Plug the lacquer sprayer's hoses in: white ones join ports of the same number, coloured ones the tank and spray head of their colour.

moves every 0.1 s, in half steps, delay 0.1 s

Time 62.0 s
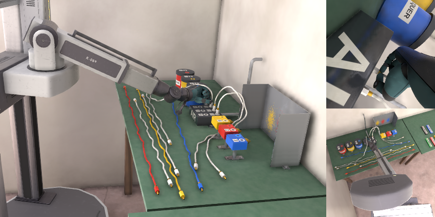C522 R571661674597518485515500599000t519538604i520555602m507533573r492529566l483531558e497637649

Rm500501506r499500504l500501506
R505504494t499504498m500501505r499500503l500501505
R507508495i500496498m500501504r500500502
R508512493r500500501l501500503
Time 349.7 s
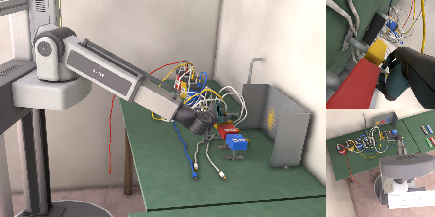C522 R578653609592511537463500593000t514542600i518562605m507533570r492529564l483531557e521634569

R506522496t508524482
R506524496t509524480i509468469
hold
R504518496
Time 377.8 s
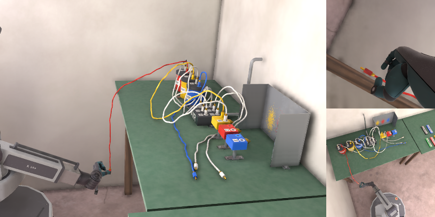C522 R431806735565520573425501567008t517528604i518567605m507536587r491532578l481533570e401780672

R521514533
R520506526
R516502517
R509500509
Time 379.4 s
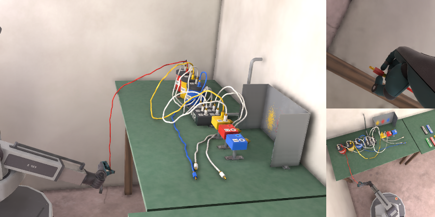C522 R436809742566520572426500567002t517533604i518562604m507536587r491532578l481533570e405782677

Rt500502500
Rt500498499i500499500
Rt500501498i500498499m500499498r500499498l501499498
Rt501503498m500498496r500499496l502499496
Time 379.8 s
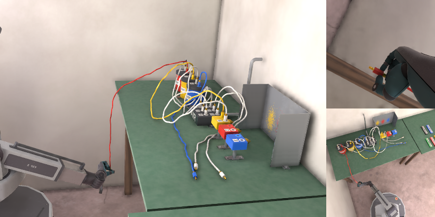C522 R436809742566520572426500567000t517532604i519560604m507536587r491532578l481533570e405782677

Rt501505498i501496498m500498496r500499496
Ri501496498m500498496r500499496l502499496
Rt500503499i501495498m500498496r500499496l501499496
R497498496m500498496r500499496
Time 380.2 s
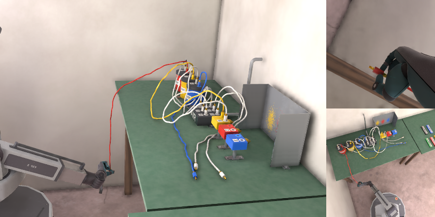C522 R436809742566520572426500567000t518535603i519559604m507534582r492530574l483531565e405782677

R492498489m500499496r500499496l501500496
R486500484i501495497m500499496r500499496
R484500483
R481498479m500500497r500499496l500500498
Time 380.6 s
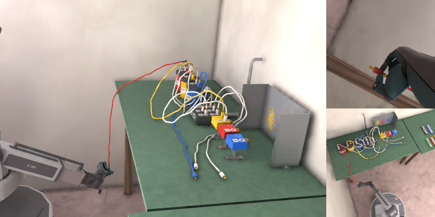C522 R433809740566520572426500567000t518535604i519559605m507532577r492529570l483531561e402782675

R479498476
R483498480m500500497r500500497
R492500489
hold
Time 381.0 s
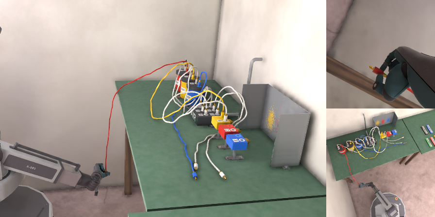C522 R430808735566520572426500567000t518535604i519559604m507532574r492529567l483531559e399781671

hold
Rr500501498
R499488493t500505497i501492495l501500501
R495470479t501508496i502489493m500500499
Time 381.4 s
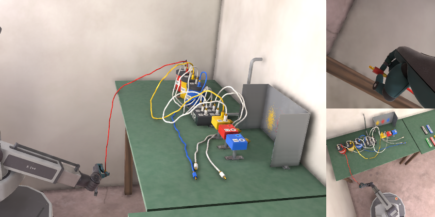C522 R429807734566520572426500567000t518536604i519559604m507532573r492529566l483531559e399780671

R490456470m500500498r500500497l501500500
R488452467t500509495i502488492m500500498l501500499
R490464475i501489493m500500498
Rt501510495
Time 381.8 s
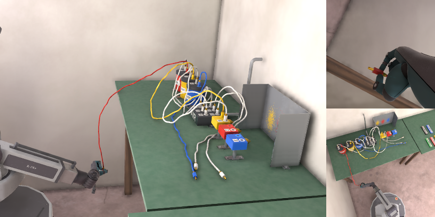C522 R427799729566520572426500567000t517536604i521558604m507532571r492529565l483531557e396772665

hold
hold
hold
hold
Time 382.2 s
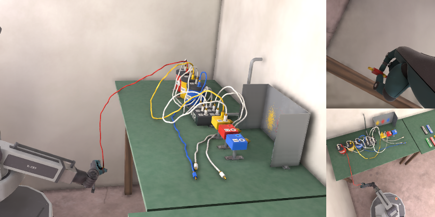C522 R427798729566520572426500567000t517536605i521556603m507532571r492529564l483531557e396772665

hold
Rt502510493i500491495m500500499
hold
R501498498
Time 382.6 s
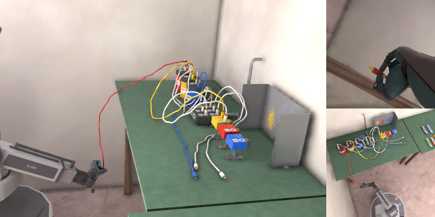C522 R427798729566520572426500567000t518536605i519557603m507532570r492529564l483531557e396772665

R501494498e500494500
R500488500
R500482500e499482502
R501476498
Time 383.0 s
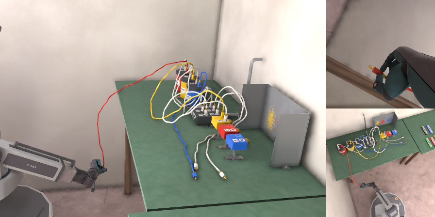C522 R427796729566520572426500567000t518536605i519557603m507532570r492529564l483531557e396770665

R501470498e500470500
R500464500e500464500
R500456500e500456500
R501454498e501454498
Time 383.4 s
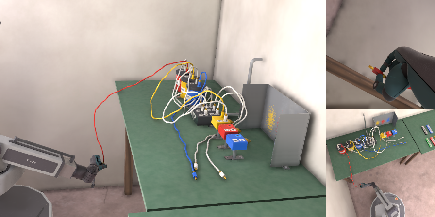C522 R427788728566520572426500567000t518536605i519557603m507532570r492529564l483531557e396762665

R503448499e500450500
R500446500e500448500
R500452500e498452499
R501454498e500454500
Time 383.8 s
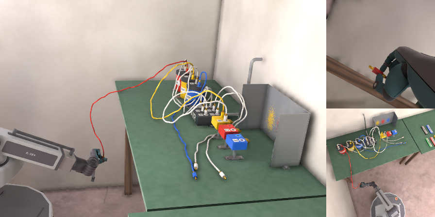C522 R427776729566520572426500567000t518536605i519557603m507532570r492529564l483531557e395751665

R501454498e501454498
R500456500t501510492i502492495e500456500
R500456500e500456500
R501456498e500456500
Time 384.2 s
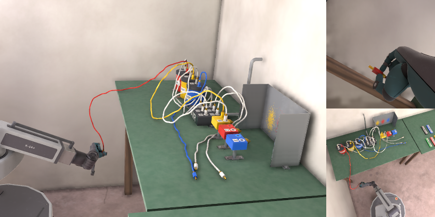C522 R427766729566520572426500567000t519536605i521557603m507532570r492529564l483531557e396741665

R501454498e501454498
R501456498e500456500
R500454500e500454500
R500454500e500454500
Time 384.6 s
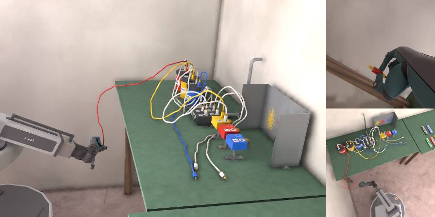C522 R427757728566520572426500567000t519536605i521557603m507532570r492529564l483531557e395731665

R501452498e500454500
R503462499e500464500
R503462499e500462500
R501456498e500456500
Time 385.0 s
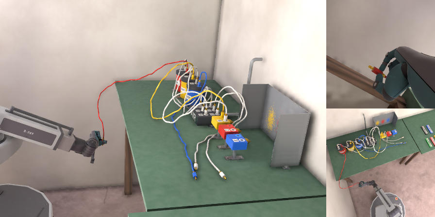C522 R427747729566520572426500567000t519536605i521557603m507532570r492529564l483531557e396722665

R501452498e500452500
R500452500e500454500
R500462500e500462500
R501464498e500464500
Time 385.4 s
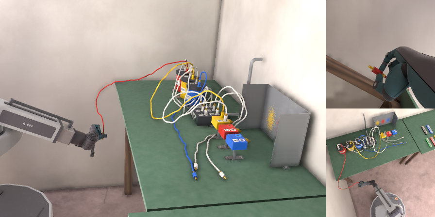C522 R427739729566520572426500567000t519536605i521557603m507532570r492529564l483531557e395713665

R501458498e500458500
R501454498e500454500
R501454498e500454500
R501452498e500452500
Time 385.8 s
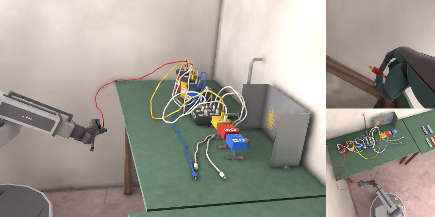C522 R427729728566520572426500567000t519536605i521557603m507532570r492529564l483531557e396703665

R501454498e500454500
R503454499t501511491i499492496e500456500
R503454499e500454500
R501454498e500454500
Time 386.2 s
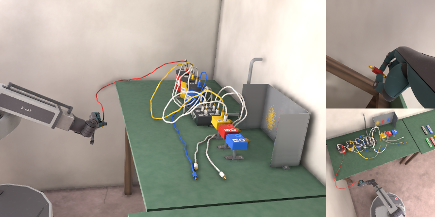C522 R427719729566520572426500567000t519537604i519557604m507532570r492529564l483531557e396693665

R500454500e500454500
R500454500e498454499
R501454498e498454499
R501454498e500454500
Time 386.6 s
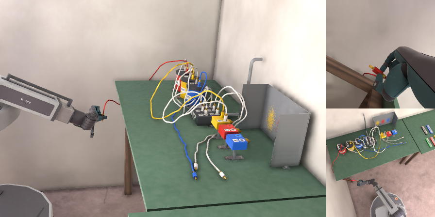C522 R427710729566520572426500567000t519537604i519557604m507532570r492529564l483531557e396683665

R501456498e501456498
R501462498e500462500
R501468498e502466501
R503474499e502474501
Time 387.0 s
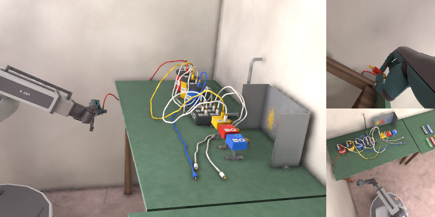C522 R427701729566520572426500567000t519537604i519557604m507532570r492529564l483531557e396675665

R503480499
R501486498
Re500492500
hold
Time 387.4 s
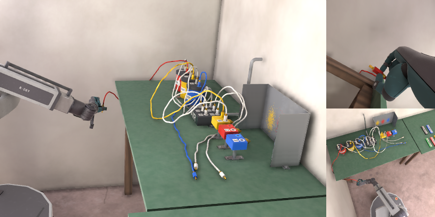C522 R427699729566520572426500567000t519537604i519557604m507532570r492529564l483531557e396672665

hold
hold
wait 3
R501496498e500496500
R501486498
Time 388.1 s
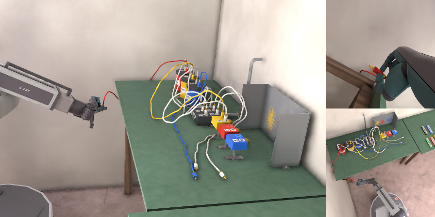C522 R427698729566520572426500567000t519537604i519557604m507532570r492529564l483531557e396672665

R501474498e501474498
R503462499e502462501
R501452498e500452500
R501446498e500448500
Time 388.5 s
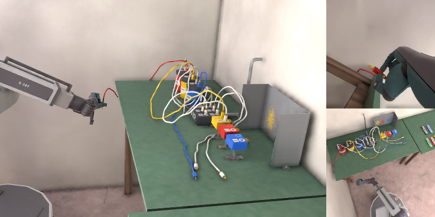C522 R427690729566520572426500567000t519537604i519557604m507532570r492529564l483531557e396664665

R501454498e498454499
R501458498e500458500
R501456498e500456500
R501456498e500456500
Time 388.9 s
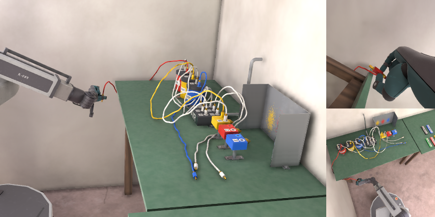C522 R427679729566520572426500567000t519537604i519557604m507532570r492529564l483531557e395654665

R503454499e501454498
R503454499e502454501
R501452498e500454500
R502460496e499460497
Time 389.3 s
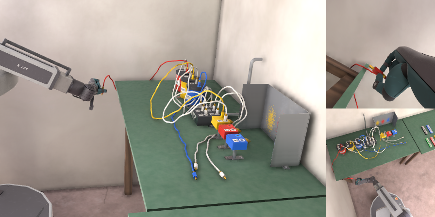C522 R427670729566520572426500567000t519537604i519557604m507532570r492529564l483531557e396644665

R502462496e500462500
R501460498t500511491i502492496e500460500
R501466498e500466500
R501478498e501476503
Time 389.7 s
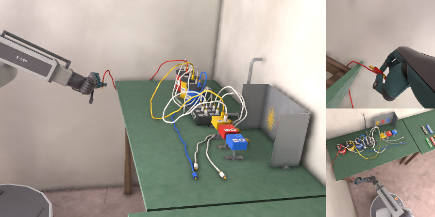C522 R427662729566520572426500567000t519537604i520558604m507532570r492529564l483531557e396636665

hold
hold
hold
hold
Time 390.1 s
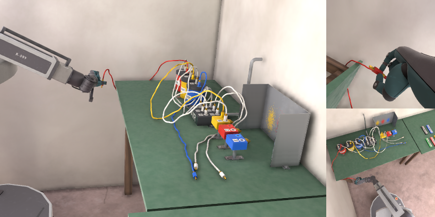C522 R427662729566520572426500567000t518537604i520558604m507532570r492529564l483531557e396635665

hold
R503466499503500495500i500490495
R505432494505500491500t501512490
R514420471506502492500i501490494
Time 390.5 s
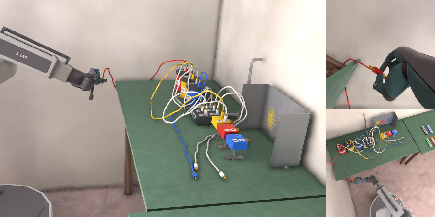C522 R427654728566517573426502567000t518537604i519558604m507532570r492529564l483531557e395630664

R530422446506508492500
R546442422506514496500
R557464410504518500500
R561476401504518500500
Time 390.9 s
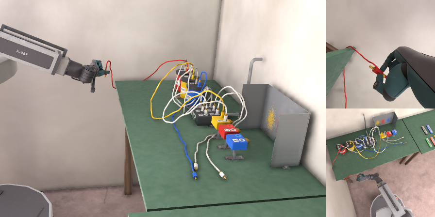C522 R436641713573513567432501573000t518537604i519558604m507532570r492529564l483531557e397621653

R558480395503520499500
R554480393502520501500
R550478393504520502500
R546476391504520500500t500509495i502490493
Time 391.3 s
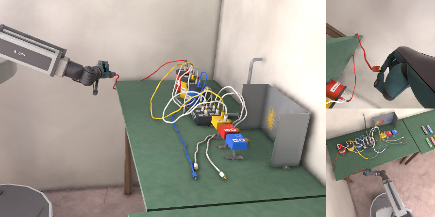C522 R448637690581512557443499582000t519542600i520553601m507532570r492529564l483531557e401618636

R541476388503520499500t501507498i502491495
R538474389501520498500
R525482428t501508496i502491494
R509494473t501509496i502490493
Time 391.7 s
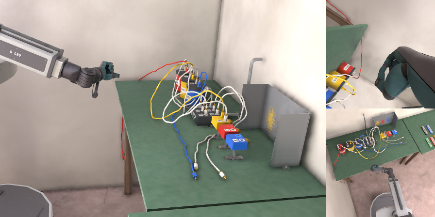C522 R455632669587511548452499588000t518543601i520552602m507532570r492529564l483531557e402614622

hold
R501500498500500500500r499500498l500500499
Rt500503499i501495496m500499498r499499497l500500497
Rt500498501i500500499l500500498
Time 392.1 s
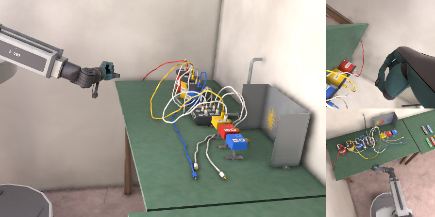C522 R455632669587511547452499588000t518543602i520552602m507532569r492529563l483531556e402614622

Rm500501502r500501500l501500502
Rm500501506r500501503l501500506
Rm500502507r500501505l501500507
Rm500501506l501500506
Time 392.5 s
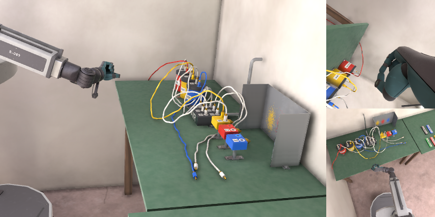C522 R455632669587511547452499588000t517541602i520553602m507533574r492529567l483531560e402614622

Rm500501504r499500502
Rt500502499i501497498m500500503r499500502l500501503 B502499500
Rt501507497i502493495m500500501r499500500 B508498500
Rt501508496m500499496r500500496l501500498 B518496500
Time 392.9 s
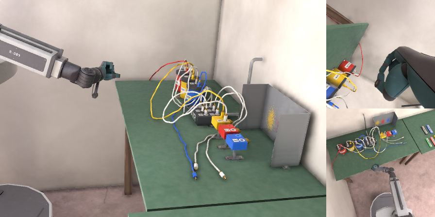C522 R456631669587511547452499588000t517541602i520552602m507533578r491529570l482531562e403614621

Rt500502499i501498498l501500496 B528493500
Rt500499501i501500500m500499496 B536490500
Ri500501500m500500499l501500501 B543488500
Rm500501502r500500501l501500503 B550486500
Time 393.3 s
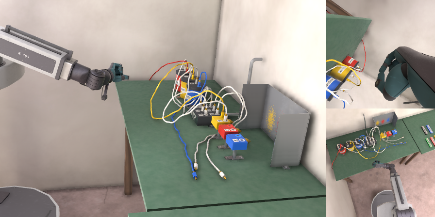C522 R471632663587511547452499588000t517541603i521553602m507532573r492529567l483531559e418614615

Ri500499499m500501504l501500504 B556485500
Rt501504498i501495497r500500502 B561484500
Rt501509494i502491494m500500501r500500499l501500501 B564483500
Rt501508495i501493495m500499496r500499496l501500497 B564483500
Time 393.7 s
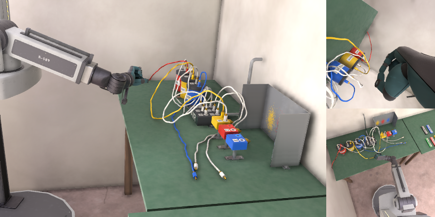C522 R496632653587511547452499588000t517542602i521551601m507533577r492529570l483531561e442614605

Rt501502499i501498499 B566482499
Rt500498501i500501500m500499496r500500496 B564482499
Ri500502500m500500499l500501501 B562483500
Rt500499500m500501502r499501500l500501503 B558485500
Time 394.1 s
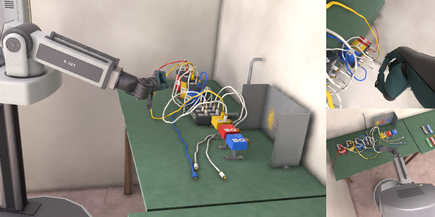C522 R522632641587511547453499588000t517540603i521553601m507532572r492529566l483531558e469614594

Rt501502499i501499499m500501505r499501503l500500505 B551487500
Rt502507496i501494496m500501504r499500502l501500504 B546488500
Rt502511494i502491494m500500499r500500498l501500501 B539489500
Rt501508496i501494496m500499496r500500496l501500497 B530492500
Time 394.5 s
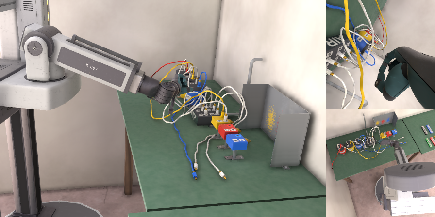C522 R542632633587511547453499588000t517542602i521551600m507533576r492529569l483531561e488614586

Rt500502499i500499499m500499496l501500496 B521495500
Rt500498501i500502501m500499496r500500496l501500497 B511497500
Rm500501500r500500498l501500501
Rm500501503r500500501l501500504
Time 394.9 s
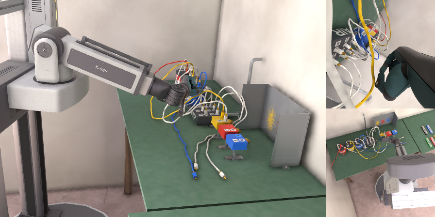C522 R548632631587511547452499588000t517540603i520553601m507532571r492529565l483531557e494614584

Rt501501499i501499499m500501505r500500503l500500505
Rt501507496i501494496
Rt502511493i502491494m499500500r499500498l501501501
Rt501508495i501493496m500499496r500499496l501500497
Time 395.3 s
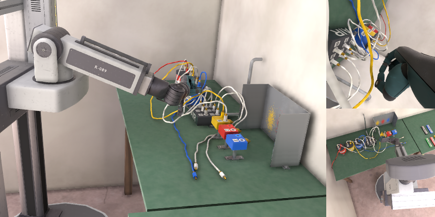C522 R547632631587511547453499588000t517542602i521551600m507533576r492529569l483531561e494614584

Rt501502499i501498500l501500496
Rt500498501i500502501m500499496r500500496l501500497
Rm500500499r499501498l501500501
Rm500501503r499501501l501501504
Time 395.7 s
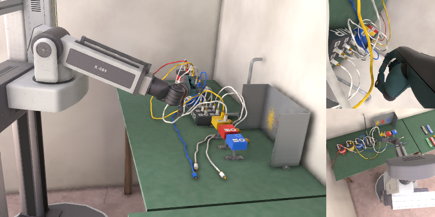C522 R547632631587511547453499588000t517540603i521553601m507532571r492529565l483531557e494614584

Rt500502499i500499499m500501505r499501503l501501505
Rt501507496i501494496r500500502
Rt502511493i502491494m499500500r500500498l501500501
Rt502509494i502493495m500500496r500500496l501500498
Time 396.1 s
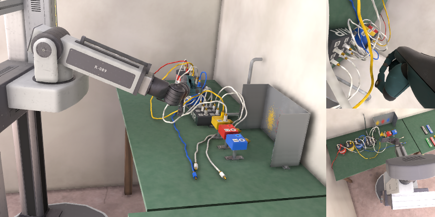C522 R547632631587511547453499588000t517542602i520551600m507533576r492530568l483531561e494614584

Rt501503498i501498499m500499496l500500496
Rt500498501i500502501m501499496r500500496l500500496
Rm500500499l501500500
Rm500501503r500500501l501500504
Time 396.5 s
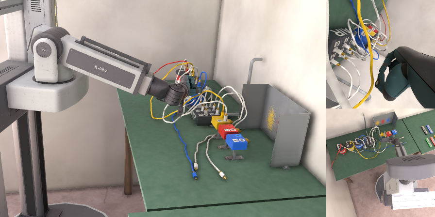C522 R547632631587511547453499588000t517540603i521553600m507532571r492529564l483531556e494614584

Rt500501500i500499500m500501505r499500504l501500506
Rt501507496i501495497
Rt502511493i502491494m500500501r500500499l501500501
Rt502510494m500500497r500500496l501500498
